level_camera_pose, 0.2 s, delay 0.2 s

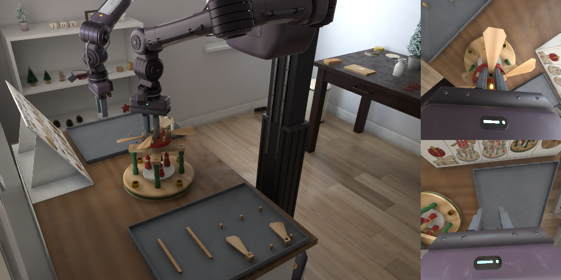R -384 577 1199, 0 100 0, -55 0 83, 34. L -170 544 979, -1 100 -5, -98 0 18, 16. Base. Camera 747, 1 50 87, 100 -2 0
R404644550500600500445500583034 L457636495499600495402500518016 B500500500

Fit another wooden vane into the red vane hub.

L458639495499600493402500519000
